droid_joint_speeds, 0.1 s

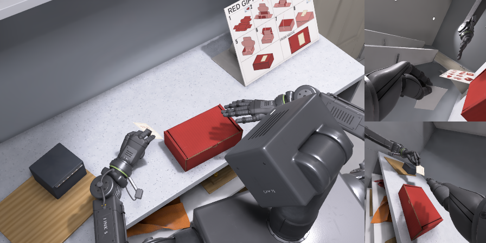R joints 29 57 -43 97 106 -45 -47, 497 -199 997, 4 36 -93, 54 78 32, 24, tips 46 87 62, 22 121 81, 4 126 90, -14 122 82, -33 103 71. L joints 7 17 -11 90 -58 42 72, 545 90 1027, 65 -64 -42, -15 43 -89, 0, tips 13 -33 104, 20 -41 105, 5 -42 105, -9 -35 48, -18 -35 43. Torso joints 855. Base. Camera -155 261 2021, 57 -22 -79, -35 -94 1

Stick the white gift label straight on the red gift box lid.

[0.15, -0.24, 0.01, -0.56, 0.06, -0.34, -0.60, 0.70, 0.000, 0.000, 0.000, 0.000, 0.000, 0.000, 0.000, 0.000, 0.000, 0.000, 0.000, 0.000, 0.000, 0.000, 0.000, 0.26, -0.27, -0.41, -0.19, -0.22, -0.13, -0.12, 1.00, 0.000, 0.000, 0.000, 0.000, 0.000, 0.000, 0.000, 0.000, 0.000, 0.000, 0.000, 0.000, 0.000, 0.000, 0.000, 0.000, 0.000, 0.000, 0.00]
